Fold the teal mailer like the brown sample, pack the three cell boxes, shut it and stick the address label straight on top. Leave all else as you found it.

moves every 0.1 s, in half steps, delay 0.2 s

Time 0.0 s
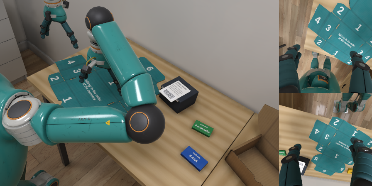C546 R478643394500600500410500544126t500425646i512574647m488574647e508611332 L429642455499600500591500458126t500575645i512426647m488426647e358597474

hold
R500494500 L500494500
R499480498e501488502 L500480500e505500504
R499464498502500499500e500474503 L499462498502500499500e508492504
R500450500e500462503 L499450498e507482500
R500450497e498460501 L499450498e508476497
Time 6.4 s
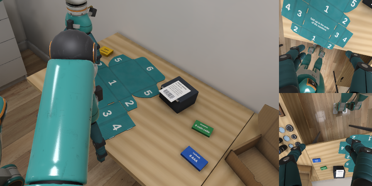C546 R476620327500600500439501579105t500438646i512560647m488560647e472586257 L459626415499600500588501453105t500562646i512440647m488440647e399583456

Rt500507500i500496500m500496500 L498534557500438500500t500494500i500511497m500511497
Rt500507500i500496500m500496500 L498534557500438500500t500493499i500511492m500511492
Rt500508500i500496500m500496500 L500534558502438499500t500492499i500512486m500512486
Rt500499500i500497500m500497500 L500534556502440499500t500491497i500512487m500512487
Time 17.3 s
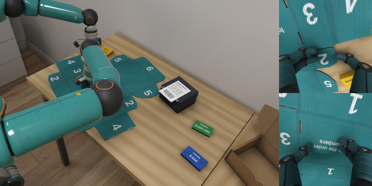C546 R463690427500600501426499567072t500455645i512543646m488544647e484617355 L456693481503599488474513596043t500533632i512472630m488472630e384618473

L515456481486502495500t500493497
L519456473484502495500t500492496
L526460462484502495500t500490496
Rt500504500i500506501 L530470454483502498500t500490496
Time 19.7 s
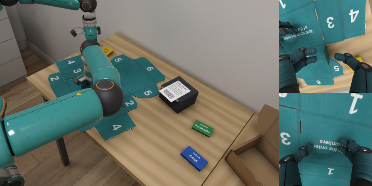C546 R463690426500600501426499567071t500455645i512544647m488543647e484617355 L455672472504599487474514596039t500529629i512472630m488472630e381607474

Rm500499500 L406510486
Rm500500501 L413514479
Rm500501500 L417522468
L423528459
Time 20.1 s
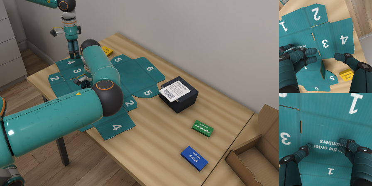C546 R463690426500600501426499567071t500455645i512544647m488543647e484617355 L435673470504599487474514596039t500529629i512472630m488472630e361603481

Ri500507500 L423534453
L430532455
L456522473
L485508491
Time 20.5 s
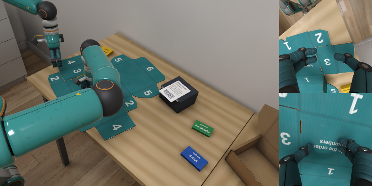C546 R463690426500600501426500567071t500455645i512544646m488543646e484617355 L416680459504599487474514596039t500529629i512472630m488472630e343602482

Ri500507501
hold
Rt500502501
L502502503
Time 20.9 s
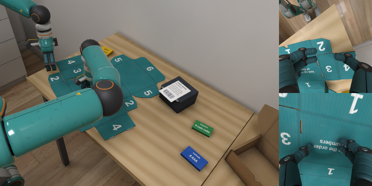C546 R463690426500600501426500567071t500455645i512544646m488543646e484617355 L414680458504599487474514596039t500529629i512472630m488472630e342602482

L504502505
Rm500501501 L504504505
L504504505
hold
Rm500502500
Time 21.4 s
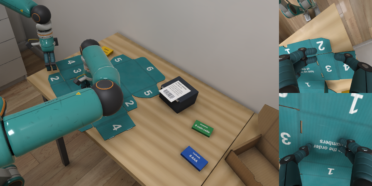C546 R463690426501600501426500567071t500455646i512544646m488543646e484617355 L414680458504599487474514596039t500529629i512472630m488472630e342602482

Rt500502500
L501514502
L502544503e511512501
L504566502e520522503
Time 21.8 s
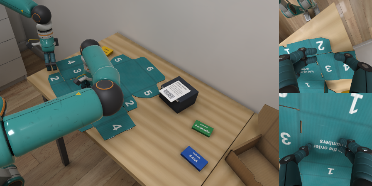C546 R463690426500600501426500567072t500455646i512545647m488543647e484617355 L414681458504599487474514596039t500529629i512472630m488472630e342602482

Rt500501500m500502500e500504503 L503564500
L503548498
L506524495
Ri500506501 L509510488
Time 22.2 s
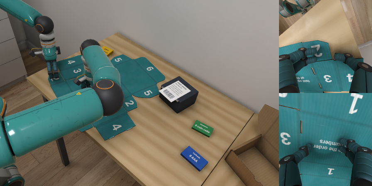C546 R463690426500600501426500567072t500455645i512544646m488544647e484616355 L415693458504599486474514596039t500529629i512472630m488472630e345606483

L509508485t500501502
L509508488
L507508492
L505504494497502500500t500499503
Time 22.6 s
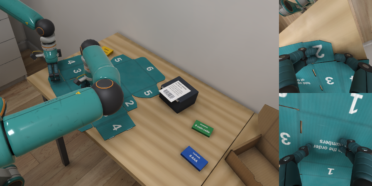C546 R463690426500600501426499567073t500455645i512544646m488545647e484616355 L416694456504599488474513596040t500529628i512472630m488472630e347608483

L505492494
Rm500500501 L507478492494502499500
Rm500499500 L510466490492502499500
Rt500502501 L512458486489502496500t500495499
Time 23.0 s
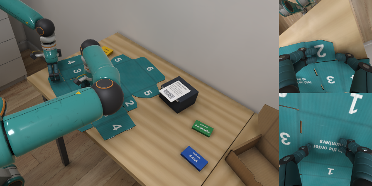C546 R463690427500600501426499567073t500455645i512544647m488545647e484616355 L416692455503599487474513596043t500532631i512472630m488472630e348607483

L517456479486502495500t500493498
L522458473484502495500t500491497
L529462462482502496500t500490497
L533470454484502495500t500488497
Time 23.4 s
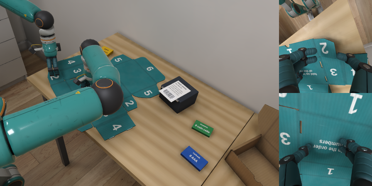C546 R463690427500600501426500567073t500454646i512544647m488544647e484616355 L417684453505598480474520594046t500535632i512472630m488472630e346605483

Rt500503500 L535486448488504497500
Rt500503500 L533502447t500495501
L528512448498502501500e548506496
L527520454504500502500t500503503e551504494
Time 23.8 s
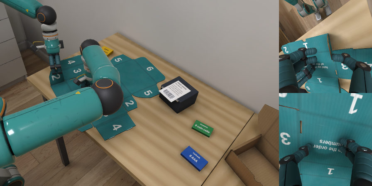C546 R463690426500600501426500567072t500455645i512544647m488544647e484616356 L424677445508596472475529593032t500522625i512472630m488472630e349604483

L528528458512500503500t500504503
L526538465515500503500t500504502
Rm500499500 L520544470514500505500t500504502
L515542481510500503500t500504501
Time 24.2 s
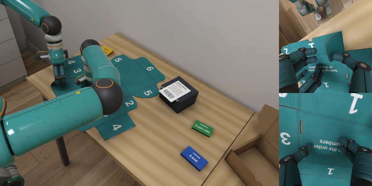C546 R463690426500600501426500567072t500455645i512544647m488544647e484616355 L430683434505598479475521594036t500526630i512472630m488472630e364606481

L510540487508500501500
L502518499506500501500
L491470517503500500500t500502500
L480434536
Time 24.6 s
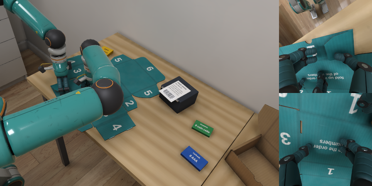C546 R463690426500600501426500567072t500455645i512544647m488544646e484616355 L432690431504599486475515596039t500529630i512472630m488472630e370609479

L472426549
L465438560t500499499
L462458575500498503500e430468508
L464478588500492503500
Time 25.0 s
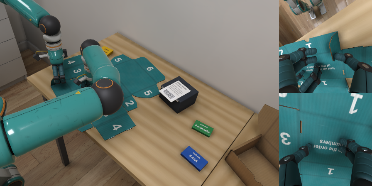C546 R463690426500600501426500567072t500455645i512544647m488544646e484616355 L427677439504599487475514596040t500530630i512472630m488472630e363603481

Ri500505501 L479490597500486500500
L493498602500482500500
L501502603500480500500
L510510598500478500500
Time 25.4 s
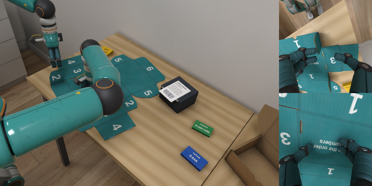C546 R463690426500600501426500567072t500455645i512544647m488544646e484616355 L421672457505599487468514594039t500529629i512472630m488472630e348599482

L522522594500480500500
L534534590501482502500
L539540586501482502500
Rt500502501 L533536573500484500500e537520499
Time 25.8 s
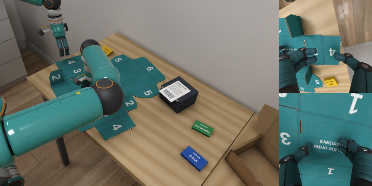C546 R463690426500600501426499567072t500455645i512544647m488544646e484616355 L424676480507599487453514587039t500529629i512472630m488472630e348602482

L517522542502490499500e522506499
hold
hold
hold
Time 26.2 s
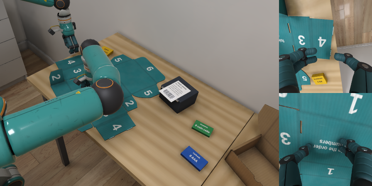C546 R463690427500600501426500567072t500455646i512544647m488544646e484616356 L428681490508599488446514583039t500529629i512472630m488472630e353605482

hold
hold
L503500500
Ri500505500
Rt500503500
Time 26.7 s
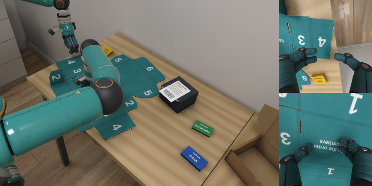C546 R463690427500600501426500567072t500455646i512544647m488544646e484616356 L428681490508599489446514583039t500529629i512472630m488472630e353605482

hold
hold
Ri500505501 L501528502
L503552500
L502556499
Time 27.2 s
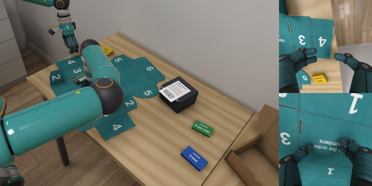C546 R463690426501600501426500567072t500455645i512544646m488544646e484616356 L429681490508599489446514583039t500529629i512472630m488472630e353604482

L503544500
Rm500500501 L501538502
L503536500
L506522495
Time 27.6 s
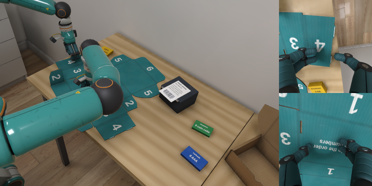C546 R463690426501600501426500567072t500455645i512544646m488544646e484616356 L429691489508599489446514583039t500529629i512472630m488472630e355609482

L510512487
Ri500505501 L511510481t500501502
L509508483
L509508488
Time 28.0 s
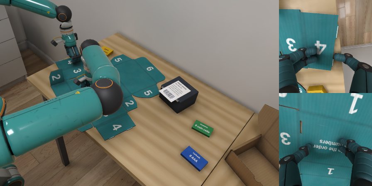C546 R463690426500600501426500567072t500455645i512544646m488544647e484616355 L430694488508599490446513583039t500529628i512472630m488472630e356611482

Rm500501500 Lt500499502
Rt500503500 L504504492t500497502
Ri500505501 L504496492494502499500
L505488494493500498500t500495502
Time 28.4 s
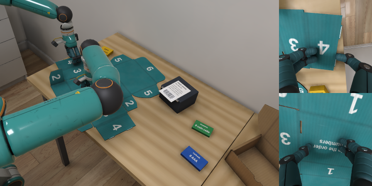C546 R463690427500600501426500567072t500455645i512544646m488544647e484616355 L430693487507599490446512583042t500532629i512472630m488472630e357611482

L505482494
L505476491495500496500t500493499
L507470487495502496500t500492497
L511464481492502496500t500491496
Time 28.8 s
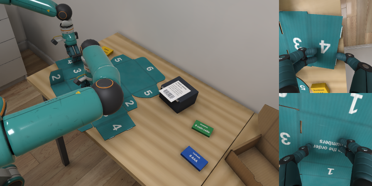C546 R463690427500600501426499567072t500455645i512544646m488544647e484616355 L431691486509599488446515583044t500534633i512472630m488472630e356610482

L514462476492500496500t500490496
L513476480493500498500t500489495
Lt500489495
Lt500489496
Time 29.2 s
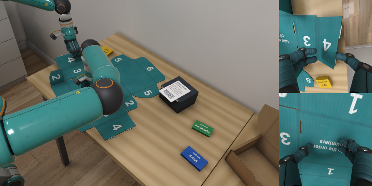C546 R463690427500600501426499567072t500455645i512544646m488544647e484616355 L432683485511598484447519582043t500533631i512472630m488472630e354607482

hold
hold
Lt500494500
Lt500495502
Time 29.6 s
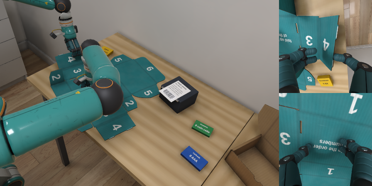C546 R463690427500600501426499567072t500455645i512544646m488544647e484616355 L432682484511598484447520582037t500527626i512472630m488472630e354607482

Rm500502500
Lt500497503
Lt500498503
Lt500498503
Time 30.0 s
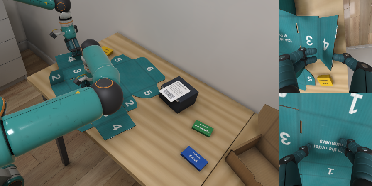C546 R463690427500600501426499567072t500455645i512544646m488544647e484616355 L432682484511598484447520582036t500526627i512472630m488472630e354607482

Rt500504501
Lt500496502
Rm500500501
Rm500499500 Lt500495500
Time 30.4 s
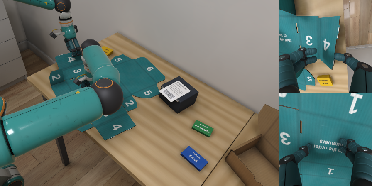C546 R463690427500600501426500567073t500455645i512544646m488545647e484616355 L432682484511598484447520582040t500530630i512472630m488472630e354607482

Lt500494499
Rt500504500 L495520506
L482534529t500493498
Rm500499500 L482550532t500493498
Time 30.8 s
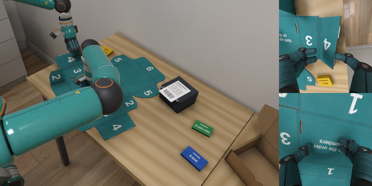C546 R463690427500600501426500567073t500455646i512544647m488545647e484616356 L432683485511598484447520582041t500530631i512472630m488472630e354607482

L490558520t500498498
Ri500504501 L507546492t500503499
Rm500498500 L524518466t500505500
L527484459494500495500
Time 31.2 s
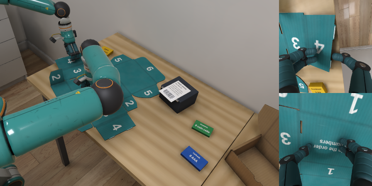C546 R463690426500600501426500567072t500455645i512545646m488545647e484616355 L429693489511598482447521582035t500525629i512472630m488472630e354611483

Rt500503500 L522460466484500489500
L516442478480500487500
L516438478481500489500t500501500e488478501
Ri500504501 L519440475483500491500
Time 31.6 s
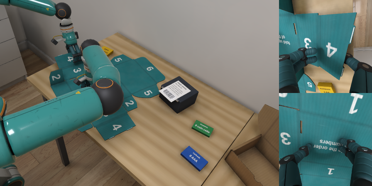C546 R463690426500600501426500567072t500455645i512544646m488543646e484616355 L434687481516596476448529580040t500529629i512472630m488472630e354611483

L519442473483500491500
L522444470483502491500t500498500
L523450467485502491500
Rm500501500 L528458461485500491500
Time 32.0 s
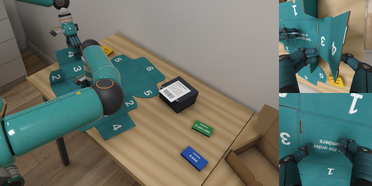C546 R463690427500600501426499567072t500455645i512544646m488543646e485616355 L438674475523590464451543576041t500531630i512472630m488472630e352608483

Rt500503501 L529466455485500491500t500498499
L532472450487500493500t500498499
L534478449487500493500
Ri500504501 L538488448487500493500
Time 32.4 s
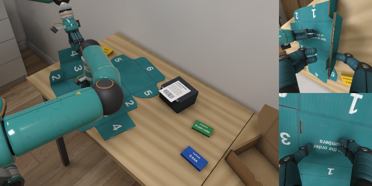C546 R463690427500600501426500567072t500455645i512544646m488543646e485616355 L443665466529585455454553571040t500530630i512472630m488472630e353606483

L537498446487500493500t500498500
L537506446487500493500
L535506448487500493500
L517484477500502500500
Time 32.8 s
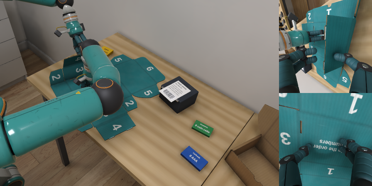C546 R463690427500600501426500567072t500455646i512544647m488544646e484616356 L451662454534578448458562566039t500529629i512472630m488472630e357608482

Rt500503500 L494454515517504509500
L480434536527506515500
L478434537528506516500
L486458528520504513500t500501500
